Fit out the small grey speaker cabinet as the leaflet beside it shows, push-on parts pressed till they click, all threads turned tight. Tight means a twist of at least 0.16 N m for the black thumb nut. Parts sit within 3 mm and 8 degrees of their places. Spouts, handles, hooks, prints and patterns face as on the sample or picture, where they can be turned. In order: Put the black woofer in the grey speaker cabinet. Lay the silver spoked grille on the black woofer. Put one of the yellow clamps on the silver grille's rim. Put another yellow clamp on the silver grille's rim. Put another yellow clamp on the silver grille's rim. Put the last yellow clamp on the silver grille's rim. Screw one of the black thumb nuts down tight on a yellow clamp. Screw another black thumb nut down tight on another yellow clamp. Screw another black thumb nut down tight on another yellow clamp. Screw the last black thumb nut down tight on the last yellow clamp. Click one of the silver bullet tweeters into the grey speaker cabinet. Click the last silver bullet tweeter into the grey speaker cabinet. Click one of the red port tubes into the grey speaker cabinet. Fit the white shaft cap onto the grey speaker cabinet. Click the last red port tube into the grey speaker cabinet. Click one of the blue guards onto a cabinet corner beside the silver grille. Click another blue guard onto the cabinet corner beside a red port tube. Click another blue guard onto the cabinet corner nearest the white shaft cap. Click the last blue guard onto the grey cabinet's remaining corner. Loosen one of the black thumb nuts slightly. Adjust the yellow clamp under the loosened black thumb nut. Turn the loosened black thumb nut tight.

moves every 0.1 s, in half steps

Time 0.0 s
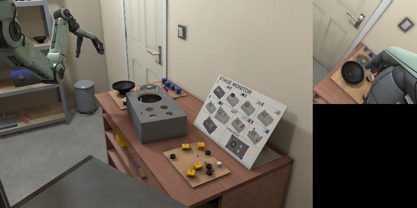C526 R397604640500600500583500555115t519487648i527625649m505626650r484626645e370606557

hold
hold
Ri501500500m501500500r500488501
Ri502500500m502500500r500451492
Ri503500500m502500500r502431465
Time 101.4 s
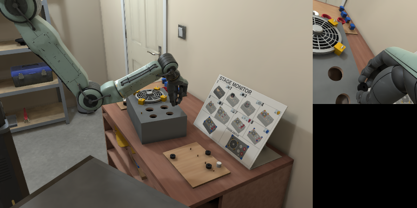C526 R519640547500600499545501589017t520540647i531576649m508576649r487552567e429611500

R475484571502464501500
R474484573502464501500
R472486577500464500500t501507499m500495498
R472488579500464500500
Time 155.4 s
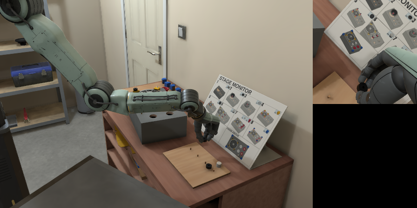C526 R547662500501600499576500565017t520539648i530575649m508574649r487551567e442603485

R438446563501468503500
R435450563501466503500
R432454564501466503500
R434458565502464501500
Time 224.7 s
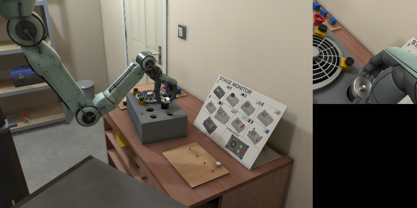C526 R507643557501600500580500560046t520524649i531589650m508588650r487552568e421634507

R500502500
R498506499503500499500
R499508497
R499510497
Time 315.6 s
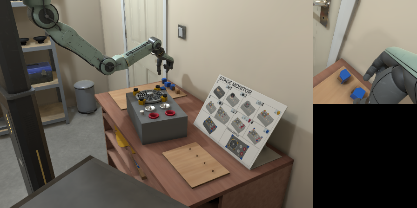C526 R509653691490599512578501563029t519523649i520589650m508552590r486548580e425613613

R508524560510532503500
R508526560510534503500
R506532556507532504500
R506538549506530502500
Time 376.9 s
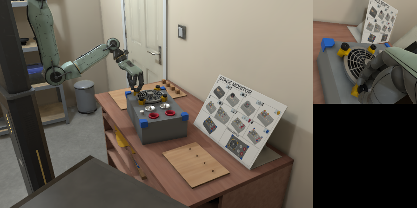C526 R467644599501600500584499446012t514539648i532567649m508573650r487551567e367612572

Rt503505499i499498499m500497499
R498498493t499500500i501500500m500501500
Rt500499500i500501500
Rm500501500
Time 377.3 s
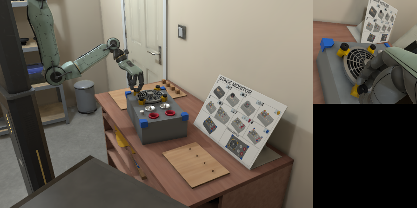C526 R467643599501600500584499445016t512537648i533569650m508575650r487551567e367612572

Rt501500500i499502500
Rt501497500i499503500m500504500
Rt504494500i499510500m500507500r500498505
Rt505491500i499515499m500509500r500499506
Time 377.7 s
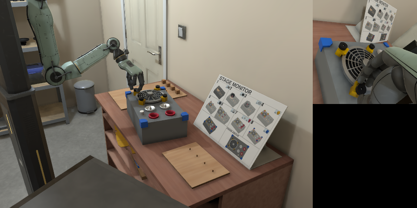C526 R467643598500600500583499445027t515532648i532577650m508580650r487550570e367612572

Rt505494501i499512500r500499508
Ri499504500m500502499r500499507
Rt502500500r500499506
Rr500499503
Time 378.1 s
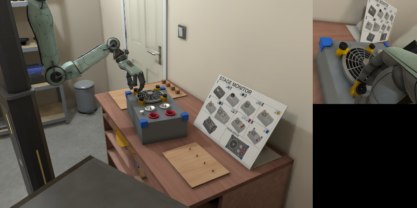C526 R467643598500600499583500445037t519528649i531584650m508584649r487549579e367612572

R500496500
R500482500r500500501
R498464506500498500500
R492446522500492500500
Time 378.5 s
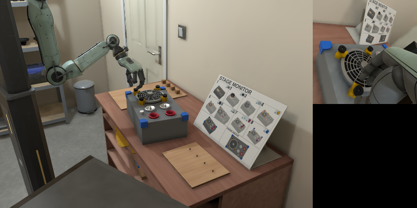C526 R467638599500600500584499446036t519529648i531584650m508584649r487549580e368612573

R487438541500484500500t500496500i500503500m500504500
R481442562502476501500t500493500i500507500m500507500
R475452575500470503500t500490500i500510500m500510500
R473460584499468502500t500489500i500510500m500510500
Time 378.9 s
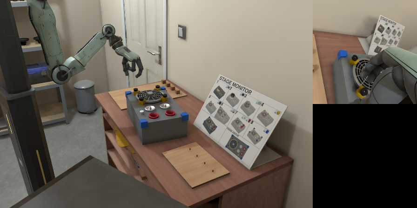C526 R462626613500600499593500463054t519520648i531593650m508593649r487549580e372612576

R472464588502466501500i500507500m500508500
R470472587502466501500i500504500
R470478587502468501500
R473488584502472501500
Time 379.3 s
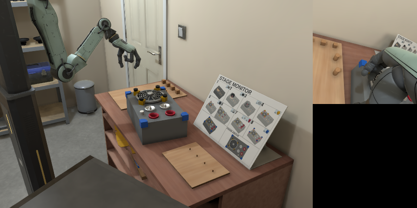C526 R455620632500600499599500486065t519514648i531598650m508599649r487549580e376611580

R477500572502478501500
R485514547502484501500
R491520524502490501500
R496512507
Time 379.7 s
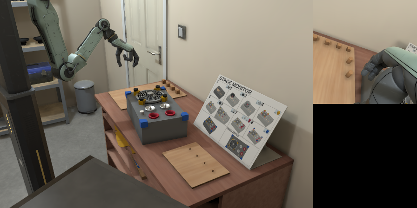C526 R452623642500600499600500497065t519514648i531598650m508599649r487549580e376611582

R500504500
hold
hold
hold
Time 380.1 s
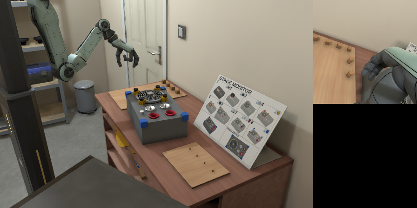C526 R453623641500600500600500497065t519514648i531598650m508599649r487549580e376611582

hold
hold
hold
hold
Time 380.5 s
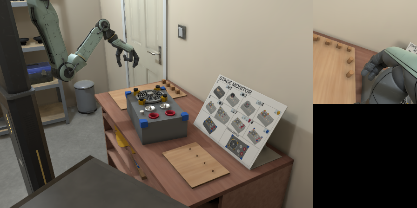C526 R453623641500600500600500497065t519514648i531598650m508599649r487549580e376611582

hold
hold
hold
hold
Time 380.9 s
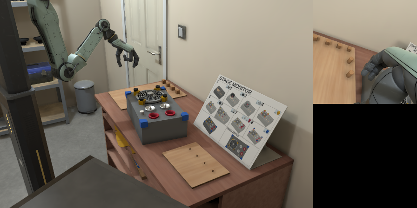C526 R453623641500600500600500497065t519514648i531598650m508599649r487549580e376611582

done
